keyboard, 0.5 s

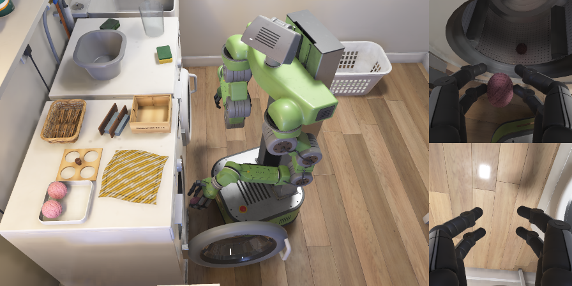R 63 1493 1444, -1 100 3, -98 0 -19, 50, tips 18 -33 146, 18 33 147, -18 33 147, -18 -33 146. L -90 1383 736, -66 74 -12, -17 1 98, 40, tips 18 28 146, 18 -28 147, -18 -28 146, -18 28 147. Base. Camera 1914, 0 79 61, 100 0 0

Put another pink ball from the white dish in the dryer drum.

L> a64 f99 w18 e5 j1 ring 0 1 0
